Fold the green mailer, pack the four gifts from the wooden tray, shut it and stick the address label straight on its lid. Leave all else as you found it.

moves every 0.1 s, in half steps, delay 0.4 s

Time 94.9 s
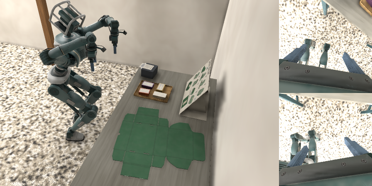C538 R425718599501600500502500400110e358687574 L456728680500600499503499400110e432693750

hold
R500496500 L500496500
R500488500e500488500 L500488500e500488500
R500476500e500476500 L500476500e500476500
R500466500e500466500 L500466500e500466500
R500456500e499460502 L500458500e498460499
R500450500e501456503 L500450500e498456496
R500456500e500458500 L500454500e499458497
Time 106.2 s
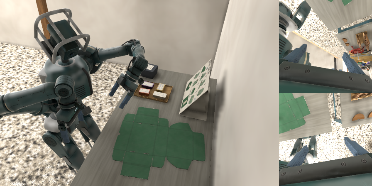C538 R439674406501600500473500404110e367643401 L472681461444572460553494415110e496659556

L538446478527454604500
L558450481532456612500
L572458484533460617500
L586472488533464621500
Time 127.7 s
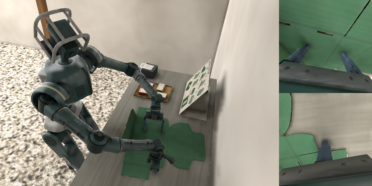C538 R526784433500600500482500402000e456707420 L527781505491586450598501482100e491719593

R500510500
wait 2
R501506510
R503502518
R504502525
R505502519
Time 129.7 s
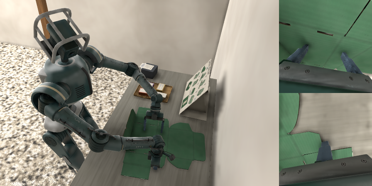C538 R527784438500600499481499402000e458707422 L527781505491586451598501482100e491719593

R505462531
R508462537e509478505
R509466547e513478513
R511472555
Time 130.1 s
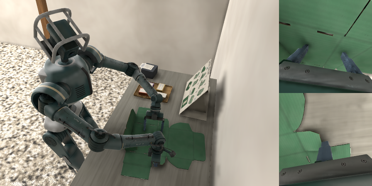C538 R527777439500600499481499402000e458704420 L527781505491586451598501482100e491719593

R512480563
R514492566
R516508567
R515522565
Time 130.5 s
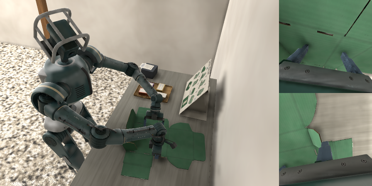C538 R529768446500600499481499402000e459699421 L527781505491586451598500482100e491719593

R513538556
R512544551
R511544541
R510546531
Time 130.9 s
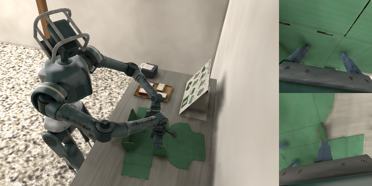C538 R531766461500600500482500402000e464698429 L527781505491586450598500482100e491719593

R507550523
R505550515
R503532506
R499510502
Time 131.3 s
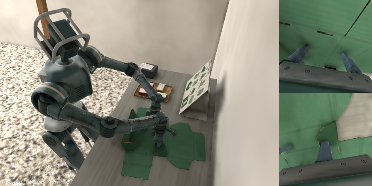C538 R533775471500600500482500402000e467703440 L527781505491586450598501482100e491719593

R474498501e492492454
R444484500e483486418
R430474484e472482405
R431468471e469480410
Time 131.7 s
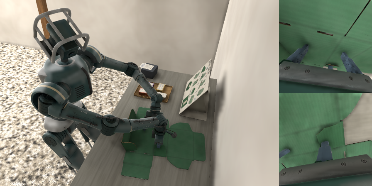C538 R534782474500600500481500402000e467707447 L527781505491586450598500482100e491719593

R454478475e475484439
hold
hold
hold
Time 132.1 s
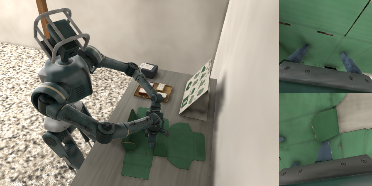C538 R523777472501600500482500402000e464705432 L527781505491586450598501482100e491719593

R501500498
hold
hold
hold
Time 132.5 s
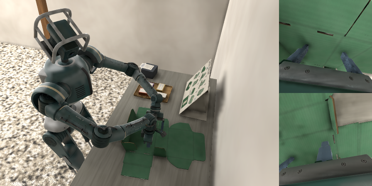C538 R519775470500600500482500402000e461703425 L527781505491586450598501482100e491719593

R489502463
R476504426
R468506412
R468506416
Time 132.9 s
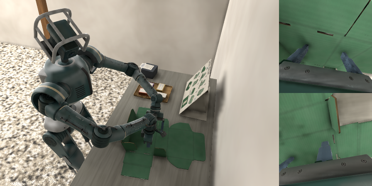C538 R519775470500600500482500402000e461703425 L527781505491586450598501482100e491719593

R468506416e455488443
R468506416
R469504415
R468504416
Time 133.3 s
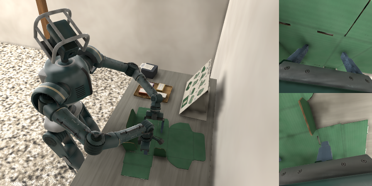C538 R513776454500600500482500402000e454702415 L527781505491586450598501482100e491719593

R467506418
R469510419
R474526434
R479542448
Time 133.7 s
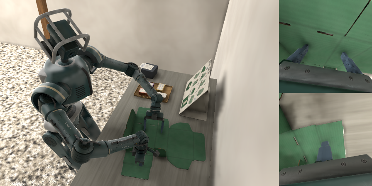C538 R506776436500600500482500402000e443701403 L527781505491586450598501482100e491719593

R489540471
R498528492
R502516501
hold
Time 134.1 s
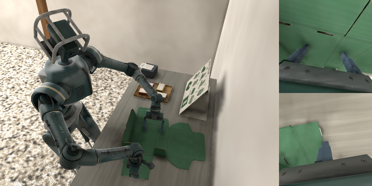C538 R499780420500600500482500402000e433701395 L527781505491586450598501482100e491719593

hold
R503506511
R505502519e513494505
R505502526
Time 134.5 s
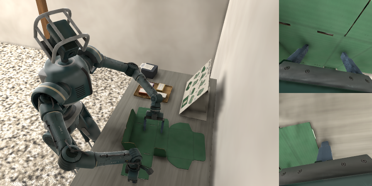C538 R498784417500600500482500402000e432703395 L527781505491586450598500482100e491719593

R506502522
R505502512
hold
hold
R502496508
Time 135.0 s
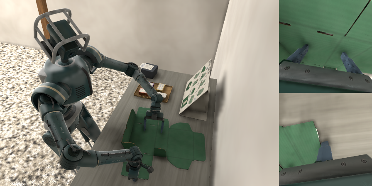C538 R499784421500600499482499402000e433702396 L527781505491586450598501482100e491719593

R502488508
R503478511
R504470514
R504460521
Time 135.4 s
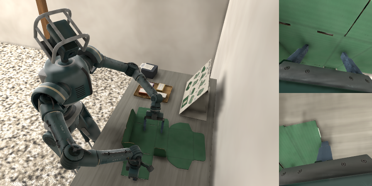C538 R499784421500600499482499402000e434702396 L527781505491586451598501482100e491719593

R505454526
R509454540
R512454554
R515462569
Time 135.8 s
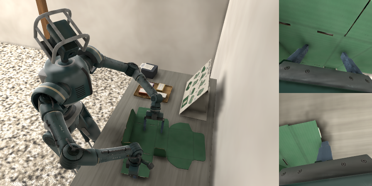C538 R499779422500600498482498402000e433700395 L527781505491586451598501482100e491719593

R514474566
R504496509
R492514439e470498480
R488542418e462506478
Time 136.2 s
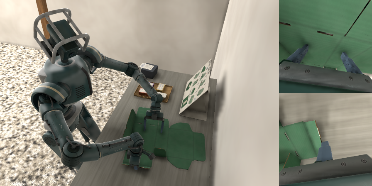C538 R501768430500600498481498402000e435697396 L527781505491586451598500482100e491719593

R490564434e477516489
R495572462
R499566486
R502540508
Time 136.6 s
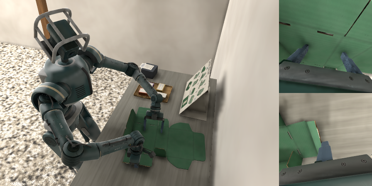C538 R500768427500600499482499402000e435696396 L527781505490586451598500482100e491719593

R506510522500500500500
R507478523
R505454519
R506444522
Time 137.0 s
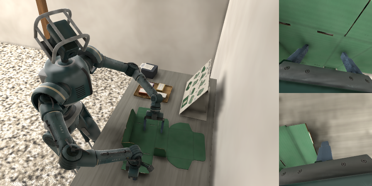C538 R499782420500600500482500402000e433701395 L527781505490586451598501482100e491719593

R507444527
R510444538
R511442548e522476510
R514444564e532472517
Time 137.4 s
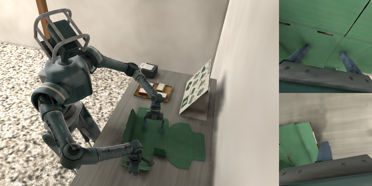C538 R500776425500600500482500402000e434700396 L527781505490586450598501482100e491719593

R516450575
R517466577
R519478578
R519486578
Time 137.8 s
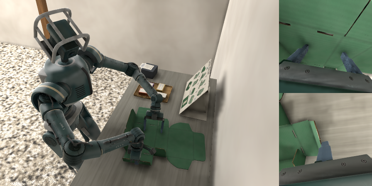C538 R502763434500600500482500402000e437695397 L527781505490586451598501482100e491719593

R521486579
R521486579
R518480571
R512446539e523470525
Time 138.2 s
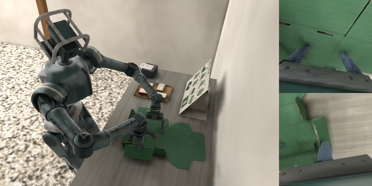C538 R505756451500600500482500402000e446692403 L527781505490586451598501482100e491719593

R504418505e503454499
R500442493 Le499502497
R499484497
R503500499
